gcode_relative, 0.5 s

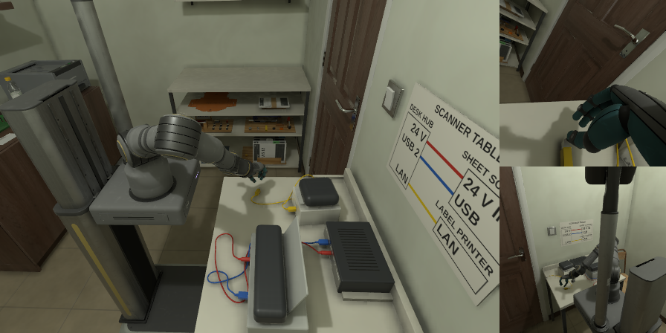R 399 169 839, 7 25 -97, 80 57 20, 15, tips 13 26 104, 20 53 105, 5 53 105. Base. Camera 409 -645 1494, -4 81 -59, 100 3 -2

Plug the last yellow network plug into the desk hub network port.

G91 G1 X3.4 Y-4.4 Z0.3 A-0.6 B7.0 C-10.6 S15.0
